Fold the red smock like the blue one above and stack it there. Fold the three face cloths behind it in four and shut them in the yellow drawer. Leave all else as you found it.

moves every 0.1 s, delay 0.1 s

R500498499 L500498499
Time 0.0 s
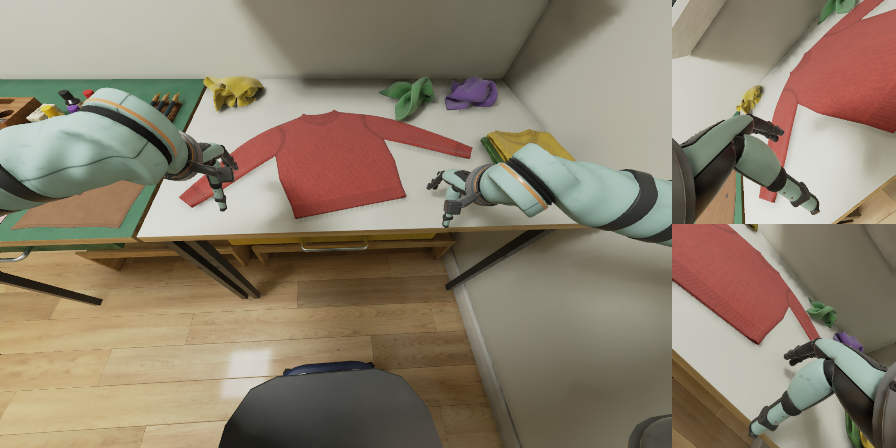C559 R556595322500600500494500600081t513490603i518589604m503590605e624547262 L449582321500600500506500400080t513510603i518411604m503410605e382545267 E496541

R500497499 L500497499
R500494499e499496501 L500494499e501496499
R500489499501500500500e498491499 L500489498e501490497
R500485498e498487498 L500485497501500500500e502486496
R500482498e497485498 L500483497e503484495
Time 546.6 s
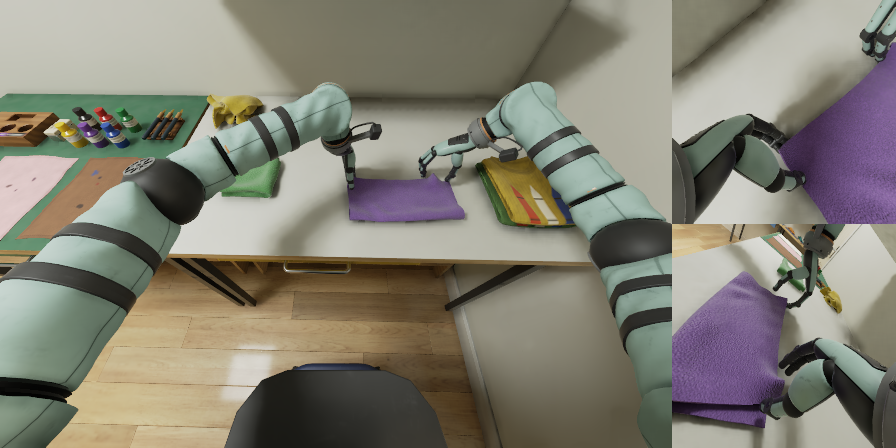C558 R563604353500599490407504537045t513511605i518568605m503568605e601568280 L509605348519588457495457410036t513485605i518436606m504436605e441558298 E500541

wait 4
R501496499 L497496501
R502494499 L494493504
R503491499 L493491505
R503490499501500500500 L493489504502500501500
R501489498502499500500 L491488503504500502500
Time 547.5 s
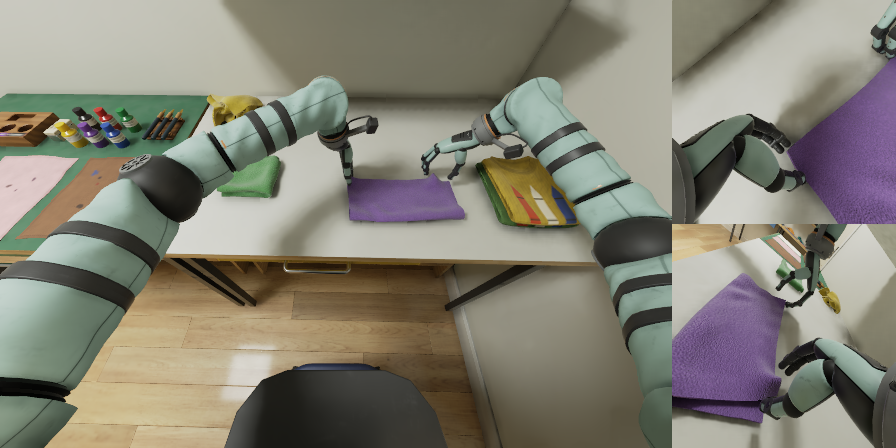C558 R565602353500599490407504537045t513511605i518568605m503568605e602567280 L507602350519588457495457410036t513485605i518436606m504436605e440557298 E500541

R500488497502498500500 L490487502506500502500
R499488497503497500500 L490486502507500502500
R497488497503497500500 L490486501507500503500
R497488496503497500500 L490486500506499503500
R497488496503497500500 L490486501506499502500
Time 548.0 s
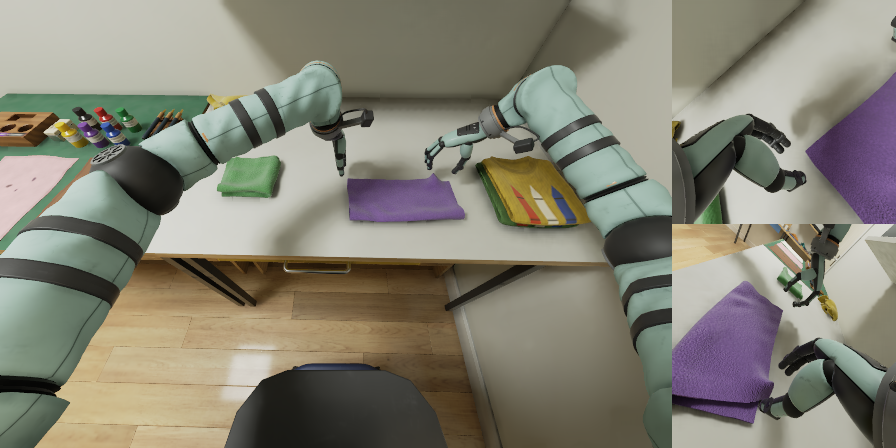C558 R564596352500600495405502533045t513511605i518568605m503568605e603565279 L502596352514594468497468405036t513485605i518436606m504436605e435553299 E500541

R498488497503497500500 L491487501507500502500
R498489497503498500500 L491488500507500503500
R497490497502498500500 L492489500505500502500
R498492497501498501500 L494491500503500501500
R498494498 L496494500502500501500
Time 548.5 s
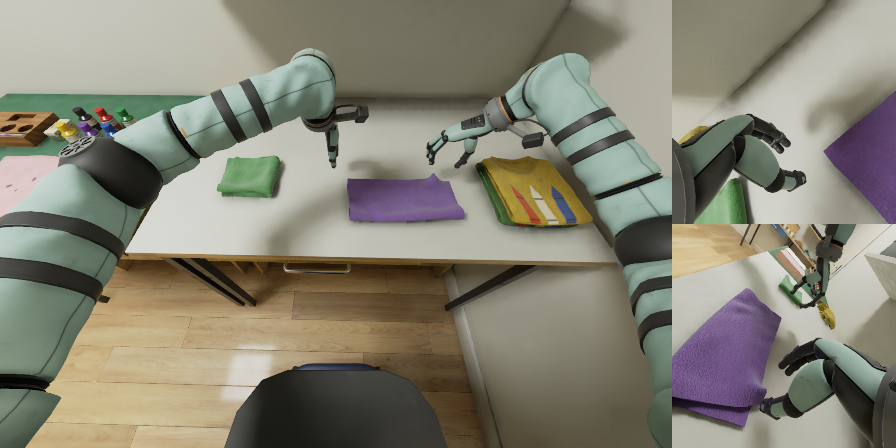C558 R564591351500600500404500528045t513511605i518568605m503568605e605564279 L498590354511597479498479402036t513485605i518436606m504436605e430550299 E500541

hold
hold
hold
R499501500501499501500
R498503502501498503500
R498504503501497506500
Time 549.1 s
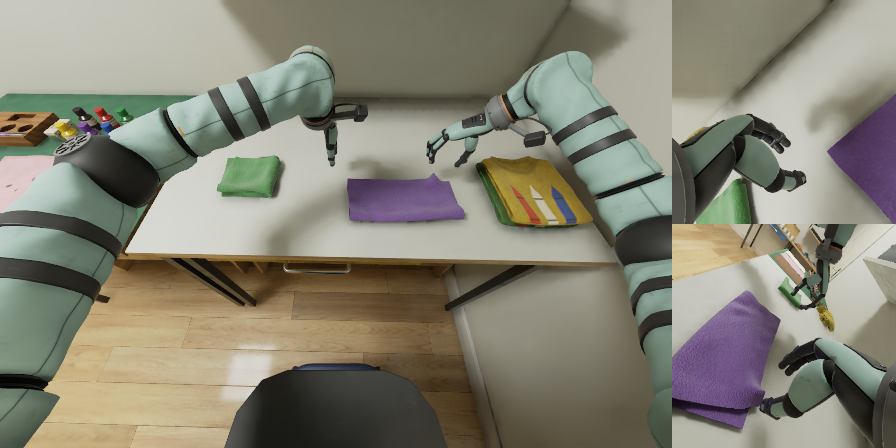C558 R563591351498600501404498526045t513511605i518568605m503568605e604564279 L497589354510598480498480402036t513485605i518436606m504436605e429549299 E500541

R497505504501496507500
R497506505500495507500
R497506505500495508500
R497506505501496508500
R497507504501496507500
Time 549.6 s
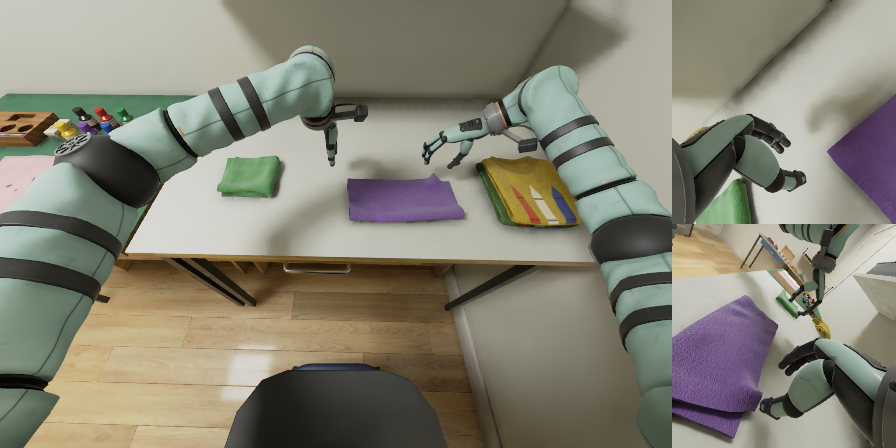C558 R562595354485599500403485519045t513511605i518568605m503568605e600567281 L497589354510598480498480402036t513485605i518436606m504436605e429549299 E500541

R497507503501496506500
R497507502501497504500
R498508501
R498508499
R498508498
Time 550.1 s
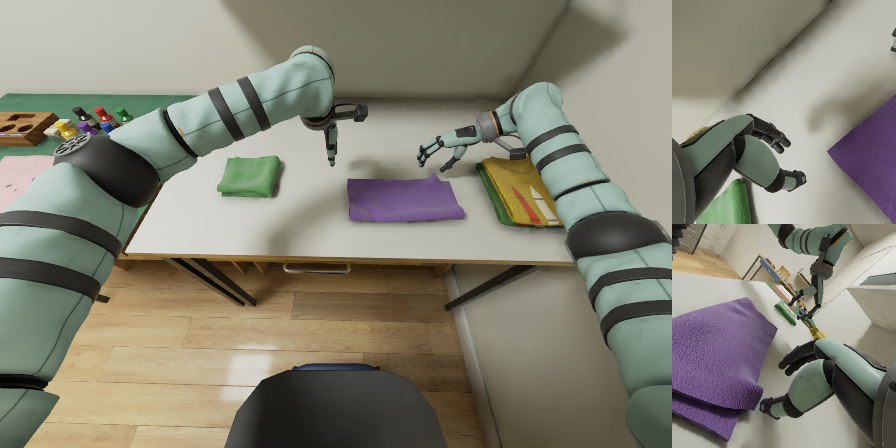C558 R561601357475597500404476513045t513511605i518568605m503568605e595569284 L497589354510598480498480402036t513485605i518436606m504436605e429549299 E500541

R500508499
R502506499
R503504498
R506502498
R508500498
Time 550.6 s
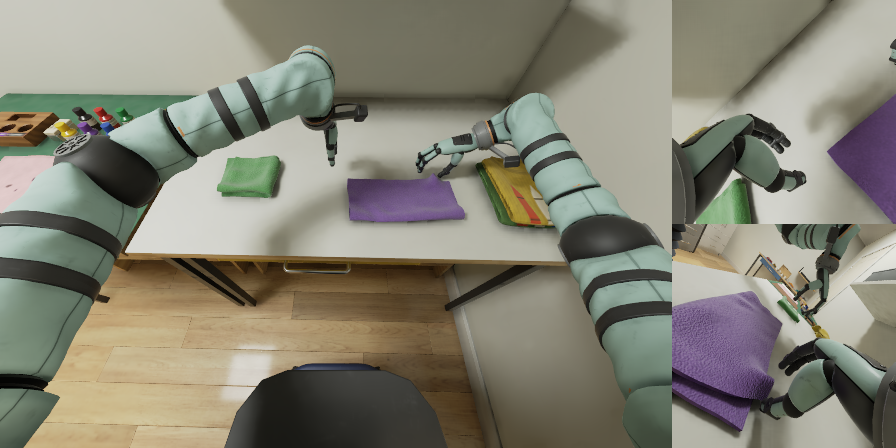C558 R561605357476597500404476513045t513511605i518568605m503568605e594571284 L497589354510598480498480402036t513485605i518436606m504436605e429549299 E500541

R509499498
R509497498
R508495498
R507493498
R505492498
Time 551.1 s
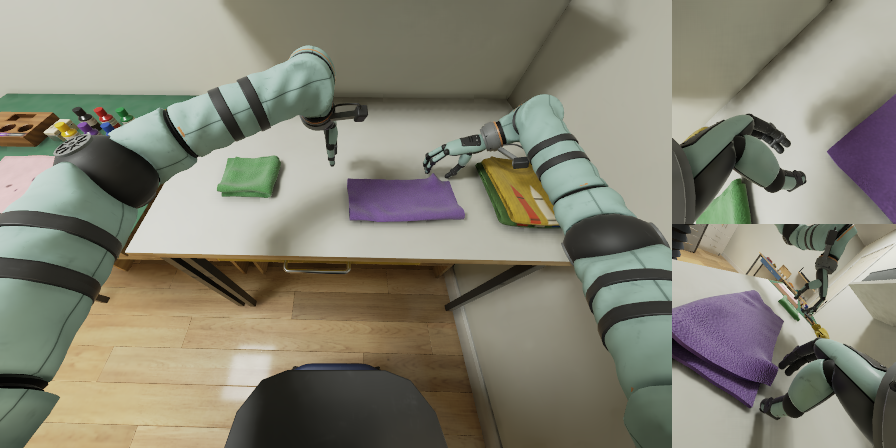C558 R567605357476597501404476513045t513511605i518568605m503568605e595570284 L497589354510598480498480402036t513485605i518436606m504436605e429549299 E500541

R503490497
R501489497
R499489497
R497489496
R495489496
